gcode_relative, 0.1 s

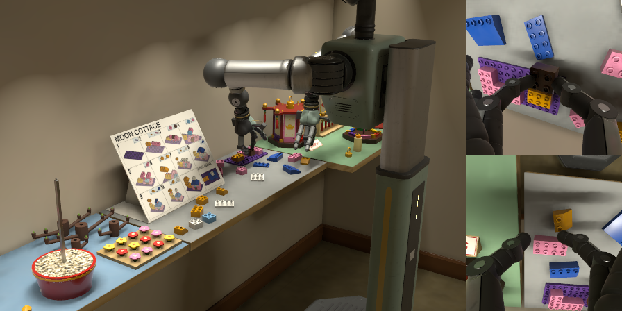R 357 -231 856, 1 -1 -100, -17 98 -1, 31, tips 0 -26 145, 23 101 130, 0 24 146, -23 103 129. L 522 -37 856, -1 -32 -95, 0 95 -32, 19, tips 0 18 144, 23 -85 141, 0 -19 147, -23 -86 141. Base. Camera -749 1889 1603, 54 -78 -32, -82 -57 0

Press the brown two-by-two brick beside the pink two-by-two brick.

T2 G91 G1 X11.1 Y-21.2 Z0.3 A-0.4 B0.2 C-0.1 S4.4
T2 M100 (thumb) 0.0 -1.1 -0.5
T2 M100 (middle) 0.0 1.0 -1.0
T2 M100 (ring) 0.0 1.7 0.9
